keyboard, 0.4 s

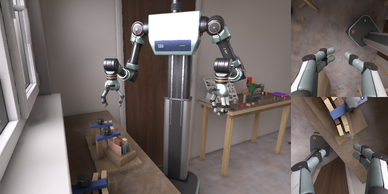R -197 308 1043, -1 100 0, -99 -1 12, 69, tips 0 -44 145, 12 43 147, -12 42 147. L 373 303 885, 0 100 1, -33 -1 94, 23, tips 0 21 145, 12 -19 146, -12 -19 146. Base. Camera 1320, 0 25 97, 100 1 0

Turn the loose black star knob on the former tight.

R> d13 r4 w58 q2 L> w1
